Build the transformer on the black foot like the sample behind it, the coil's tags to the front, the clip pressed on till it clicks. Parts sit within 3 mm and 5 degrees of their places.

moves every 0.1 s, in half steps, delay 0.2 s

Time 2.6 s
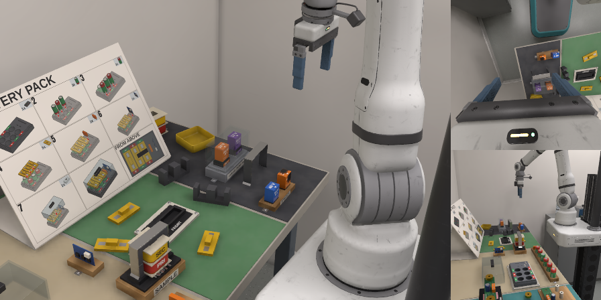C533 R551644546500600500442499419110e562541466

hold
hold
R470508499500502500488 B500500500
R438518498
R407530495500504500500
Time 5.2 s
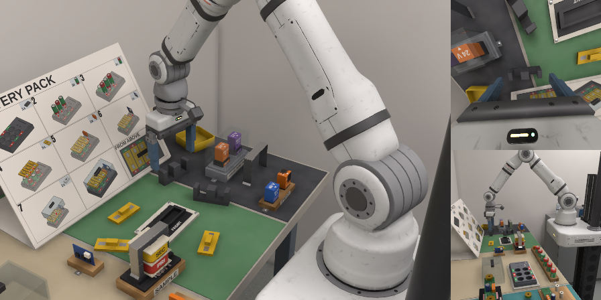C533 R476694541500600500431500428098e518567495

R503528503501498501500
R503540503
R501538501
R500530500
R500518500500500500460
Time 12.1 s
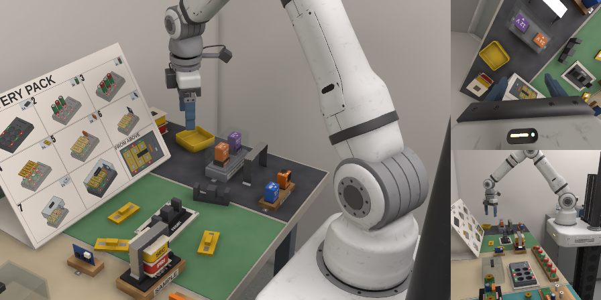C533 R482675559500600499528499404079e527565498

R457520604503462500500
R449530598501462499500
R442538591500462500500
R437546570501466501500
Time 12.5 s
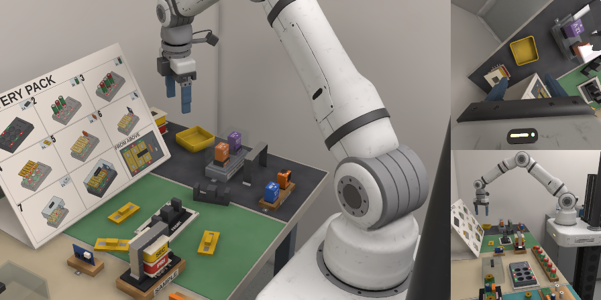C533 R475678580500600500552500415079e520582512

R435548549501470501500
R446540523503476500500
R462530507501482501500
R480516500
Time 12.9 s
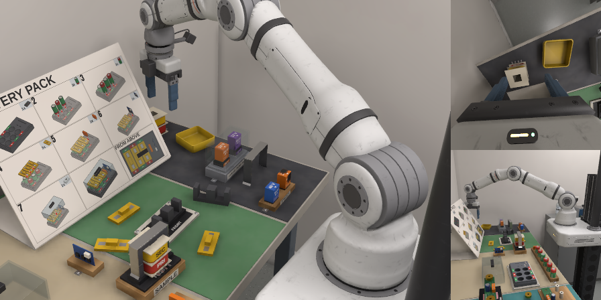C533 R462687593500600500570500429079e512604520

hold
R499500501500500500500
R500500500
hold
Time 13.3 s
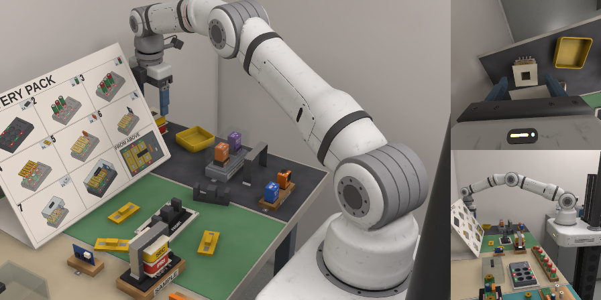C533 R459690593500600500574500433079e511607520

R500508500
R499520499501500499500
R499534499
R499540499
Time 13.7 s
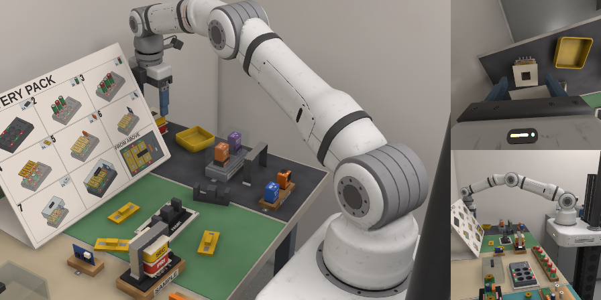C533 R459691593500600500574500433079e511608520

R501536501
R501526501
R500514500500498500472
R501506499
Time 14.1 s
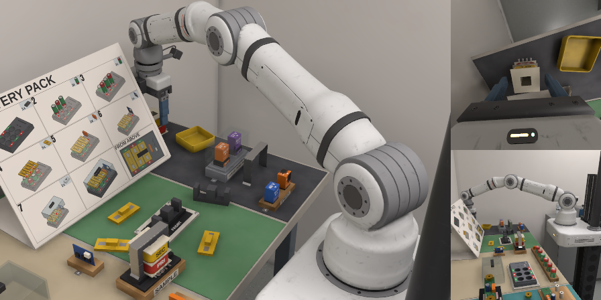C533 R458698593501600500574500433079e510611521

R501502499500500500500
hold
R500500500
hold
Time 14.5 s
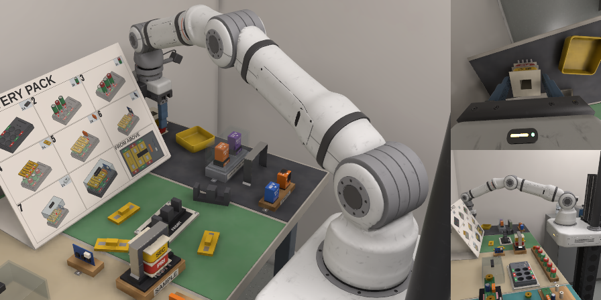C533 R458700593501600500575500433059e510612521

hold
R500500500500500500496
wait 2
R513476498500506500500
R528450497500514500500
R547422484501526501500
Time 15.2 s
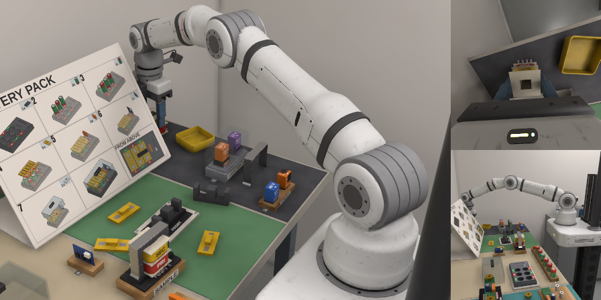C533 R459700593501600500575500433055e510611521

R559414465500532500500
R560418444500536500500
R557430427500538500500
R551444413500538500500
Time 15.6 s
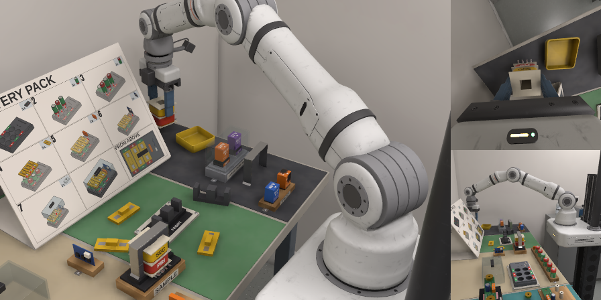C533 R468686589500600500561500421055e517590516

R546454405499536499500
R540464399499536499500
R536470395499538499500
R530476389500538500500
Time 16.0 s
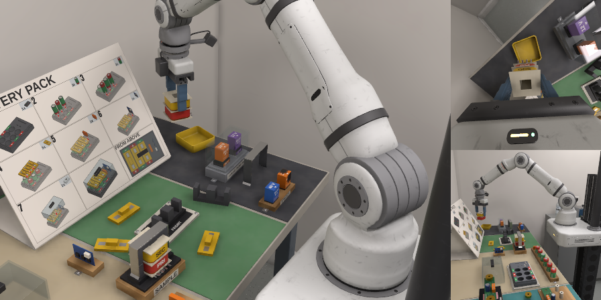C533 R478676572501600501539500408055e525570503

R526480388500536500500
R520488388499536499500
R517492388499536499500
R512498388499536499500
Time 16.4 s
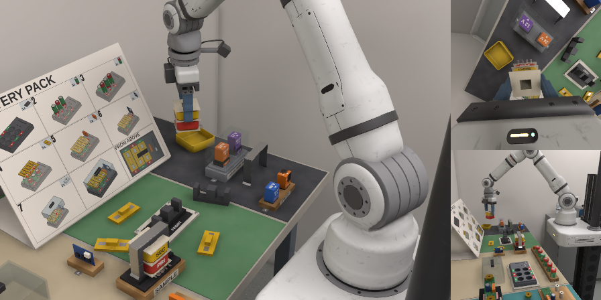C533 R484672550501600501514501401055e530557488

R507502387499536501500
R500510385499538501500
R495516388499538499500
R485526390499536499500
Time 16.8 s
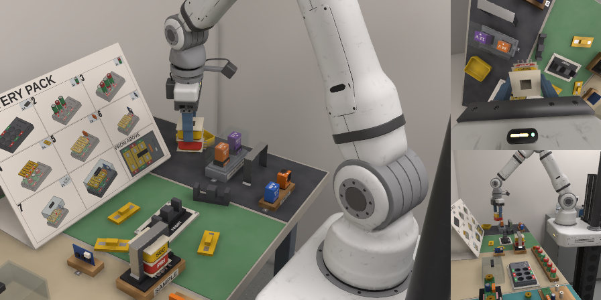C533 R487672527501600500488500401055e533550476

R475534397499536501500
R467542414499534501500
R460544435499530499500
R459538459499524499500
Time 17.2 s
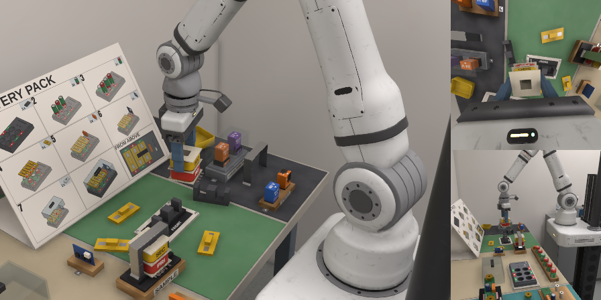C533 R484678506501600500463500407055e530549469

R466528481499516501500
R482516493500508503500
hold
R499500501
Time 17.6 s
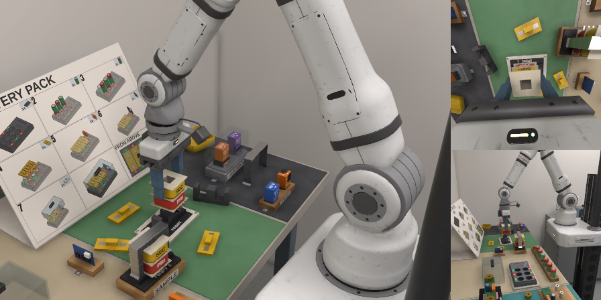C533 R476686499502600499450500414055e522552470

hold
R500498500
hold
hold
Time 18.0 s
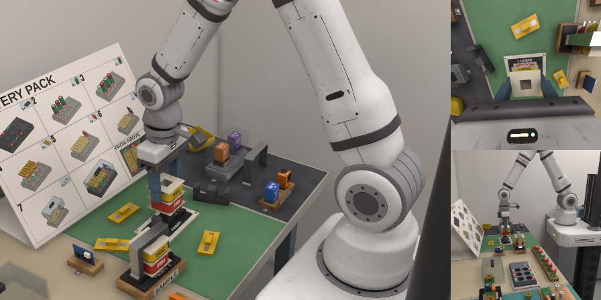C533 R476686499501600499449500414055e522553470

R500500500
R500504500
R500506500
R500508500
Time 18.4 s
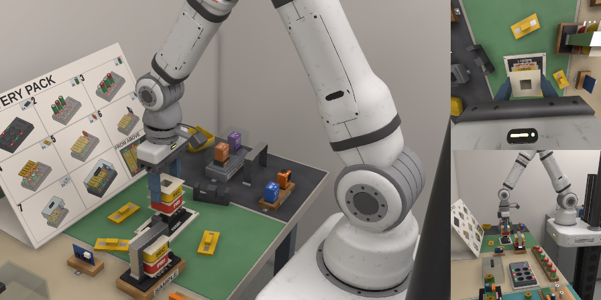C533 R476687499501600499449500414055e522553470

R501508499
R501510499
R500516500
R500522500
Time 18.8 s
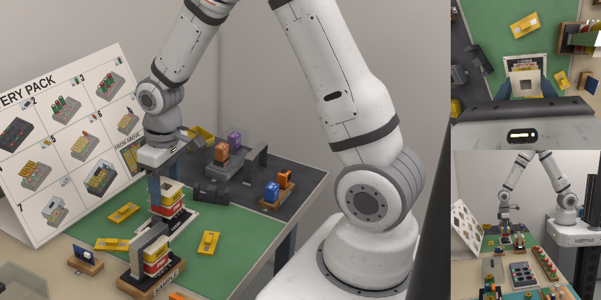C533 R476689498501600499449500414055e520554471

R500524500
R501520499
R500514500
R500510500
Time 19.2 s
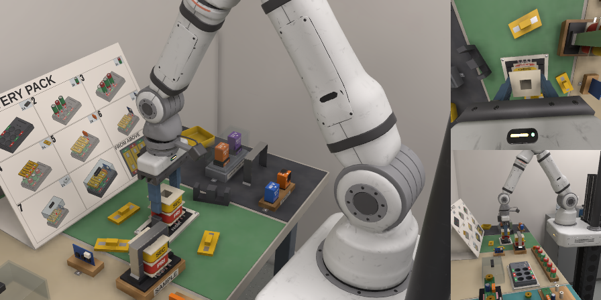C533 R476694499501600499449500414055e517556473

hold
hold
R501500499500500500524
hold
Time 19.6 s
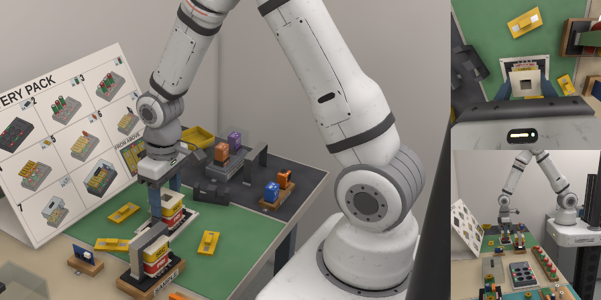C533 R476696499501600499449500414055e516557474

hold
R500500500
hold
hold
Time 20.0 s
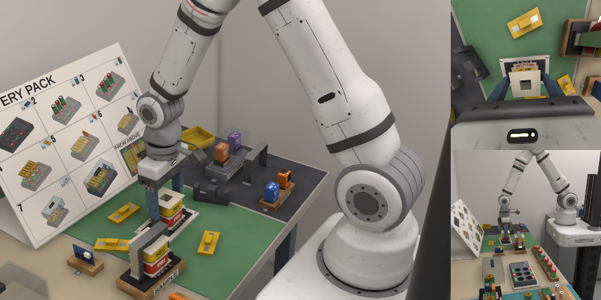C533 R476696498501600499449500414079e516557474

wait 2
R500470500
R501444501501504501500
R507440507504518504500
R516458513506530506500
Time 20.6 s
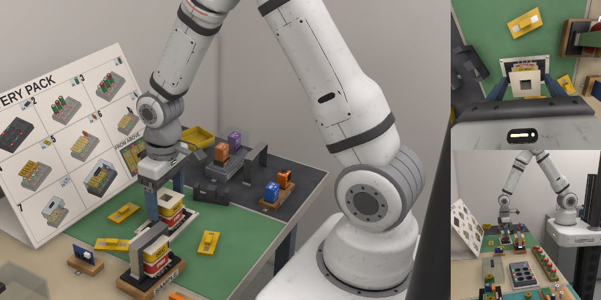C533 R476692499501600499449500414079e519554472

R520474520506538508500
R524482524507540510519
R529488525509540508500
R529492528509540506500
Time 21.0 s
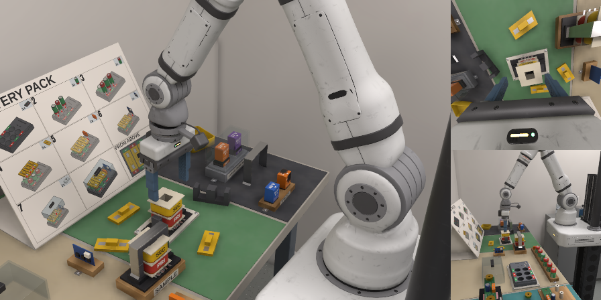C533 R479684501497600503432500426079e527550469

R529496528509540506500
R530498529509540506500
R531500528511540506500
R530502529511540506500
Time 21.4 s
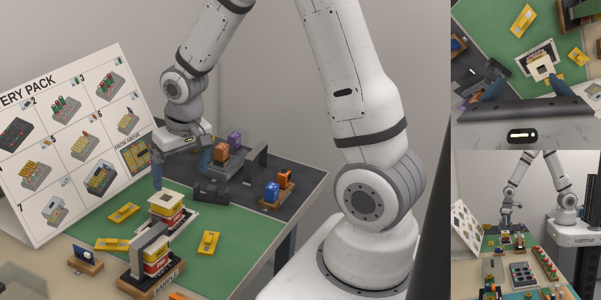C533 R485683507494599510415500448098e531548469

R530506527510540504500
R530510527511540503500
R527512527511540503500
R527516527510540501500
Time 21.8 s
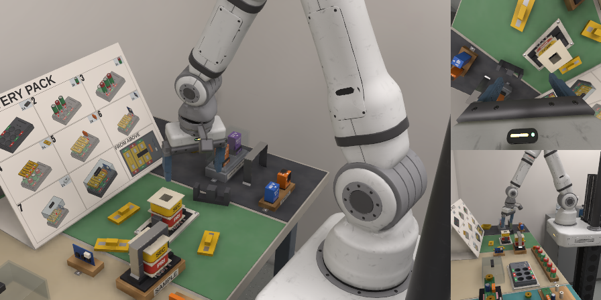C533 R491684513495598519404500473098e532548470

R527520524511540500500
R524524521511540500500
R516526515511538500500
R513528513510534498500
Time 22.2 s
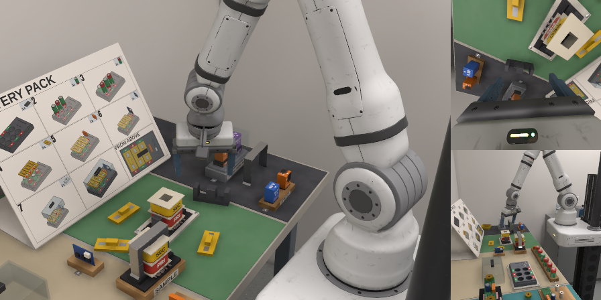C533 R496688518501596527400500501098e530550473

R507524507507526499500
R503516503506518500500
R500506500503510500500
hold
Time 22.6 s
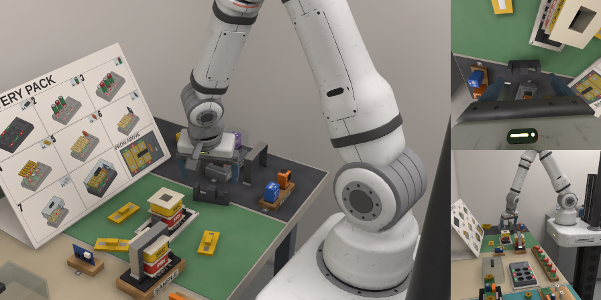C533 R498693520507594532402500522098e525553476

R500500500
hold
hold
R504518501
R507536504
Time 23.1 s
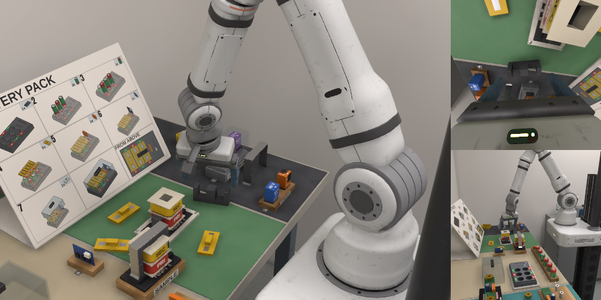C533 R498693520508594533403500524098e524554476

R507548504
R503546503501500501500
R501536499
R500524497500500500460
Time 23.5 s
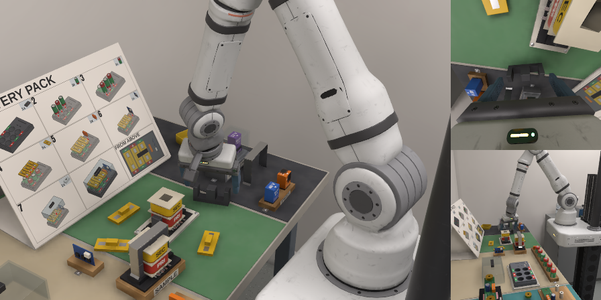C533 R499700521509594533403500524098e519559481

R500510500500500500460
R500504500500500500460
R500502500500500500460
R500500500500500500460
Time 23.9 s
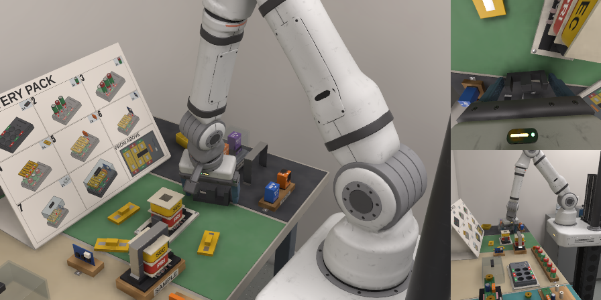C533 R499705521508594533403500524086e517561483

R500500500500500500490
R500500500500500500490
R500500500500500500490
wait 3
R501486501494502500500
R500472500487506502500
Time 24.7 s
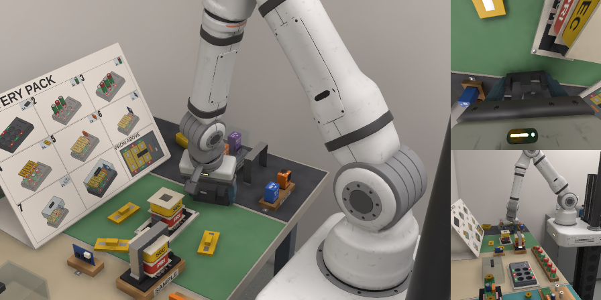C533 R499705520508594533403500524080e517561483

R501466499480510506500
R499470496477512509500
R497472497475512509500
R494468494470514510500
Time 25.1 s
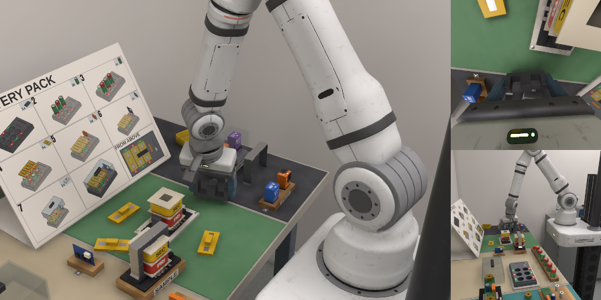C533 R500700520507597524404500529080e523557482

R493466490468516513500
R489466486466516514500
R484468485466516514500
R483470483468516516500
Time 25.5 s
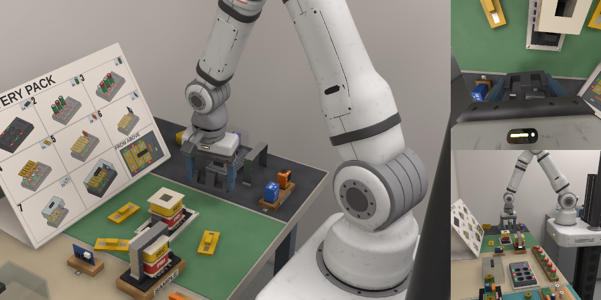C533 R498694519501600503408500539080e530554483

R481472482469516517500
R480474480469516517500
R479476479469518517500
R479480479469518520500
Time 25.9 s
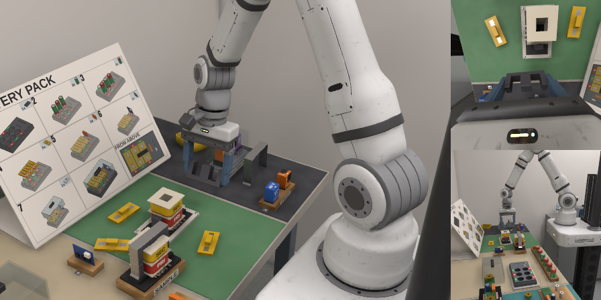C533 R495688515489598481413500549080e533554485

R477482478471516522500
R476484476471516522500
R474486475471516522500
R473488476472516523500
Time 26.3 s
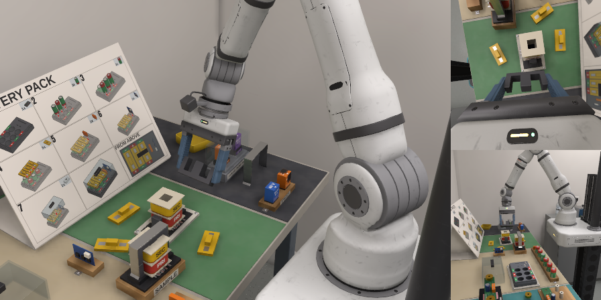C533 R490684511473589464419500558080e535555489

R473490476472516523500
R474494475473516524500
R473496473473516524500
R474498475475516526500
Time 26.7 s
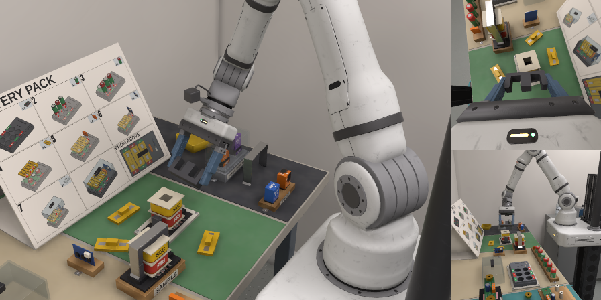C533 R484682506456575451426500567080e535558494

R473502476475516526500
R473506476476516527500
R476510479476516527500
R481514482480516526500
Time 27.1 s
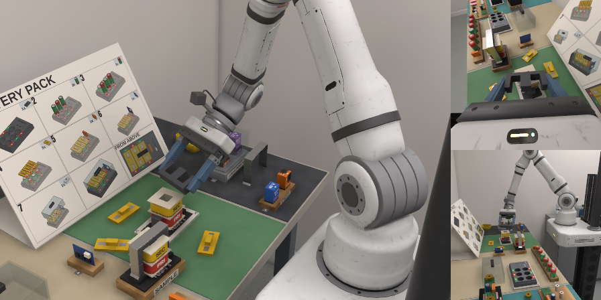C533 R479682501438557446434500575080e533564502

R486516489483514523500
R493514493489510517500
R497510497492506511500
hold
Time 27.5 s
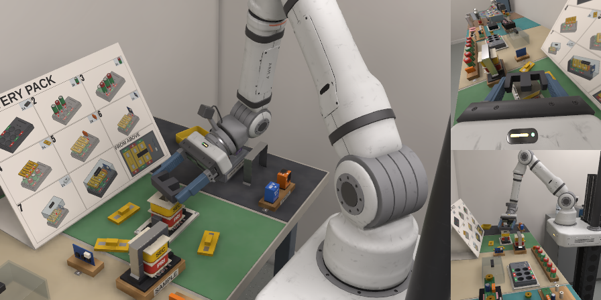C533 R475685498425538447442500582080e531573510

hold
hold
hold
hold
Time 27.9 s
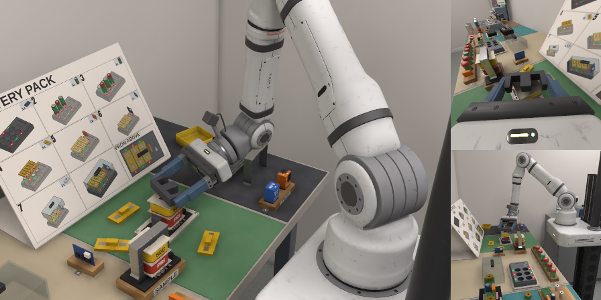C533 R475686498422534447444500583080e530575511

R497502497
R494506494
R496508496
R499508499
hold
R500502500
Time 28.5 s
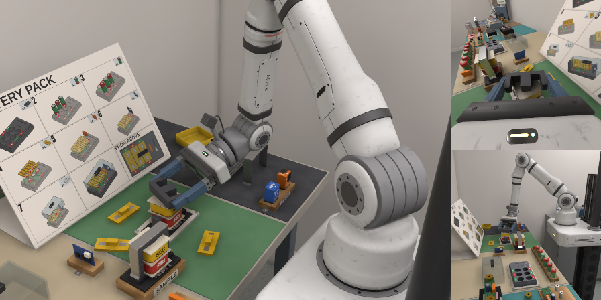C533 R474687497423535447444500583080e529576512

R500502500
hold
hold
R500502500501500499524
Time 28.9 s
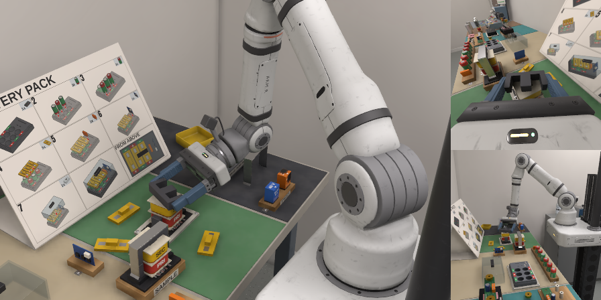C533 R474688497422534447444500583080e529577512

hold
hold
hold
hold
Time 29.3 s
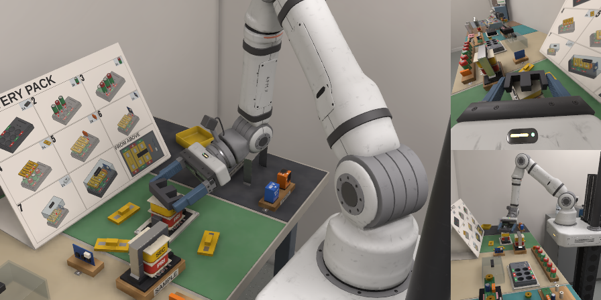C533 R474688498423535447444500583094e529577512

hold
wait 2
R500500500506500491500
R500500500513500481500
R501500499518500473500
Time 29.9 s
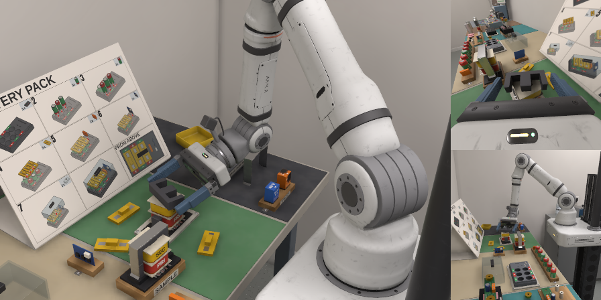C533 R474688498423537447444500583104e529576511

R501502499522500469500
R501502501524500467500
R501502501524500464500
R501500501524500464500
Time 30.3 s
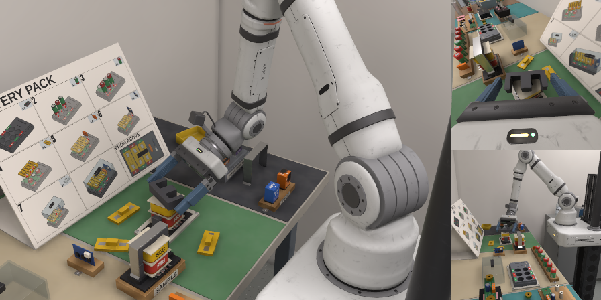C533 R474688497433558454444500583104e529566501

R500500500524500464500
R500502500524500464500
R501502501524500464500
R501500501522500466500
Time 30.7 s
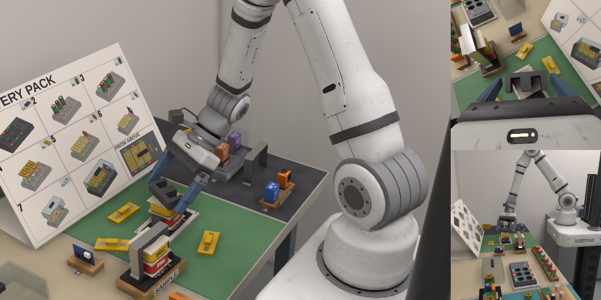C533 R475689497450579465444501583104e528558488

R501500501524500467500
R501500501524500467500
R501500501524500464500
R501500501524500464500
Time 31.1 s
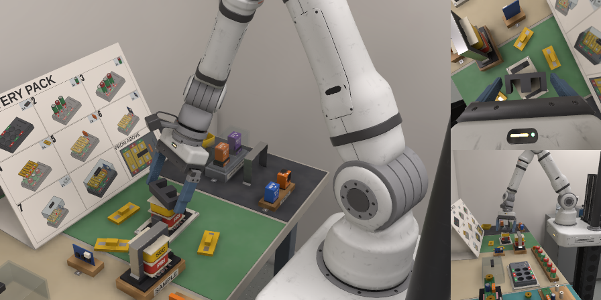C533 R475689498470593480444500583104e527554479

R501500501524500464500
R501500501522500466500
R501500501524500464500
R504502501524500464500
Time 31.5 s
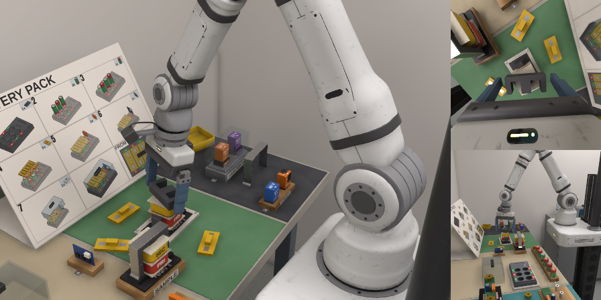C533 R475689498494600495443500582104e522553472

R504500501525502466500
R503498503525502466500
R501498501525500466500
R500500503524500464500
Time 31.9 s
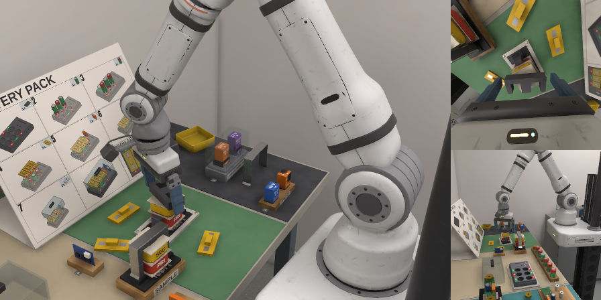C533 R476689498518598512444500583104e514556468

R501500501522500466500
R501498501522500466500
R503498500524500467500
R503498500522500469500
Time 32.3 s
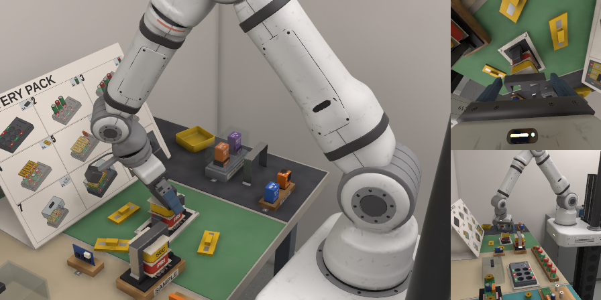C533 R476689498540588527443500582104e504562464

R501498501520500472500
R500498500514500477500
R500500500510500484500
R501500499506500491500
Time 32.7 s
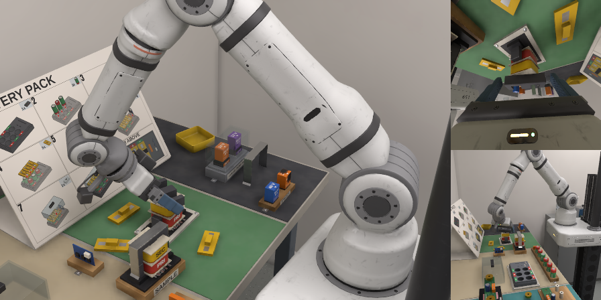C533 R476688499556574538444500583104e496569462

hold
hold
hold
R506500503
R510500504500500500460
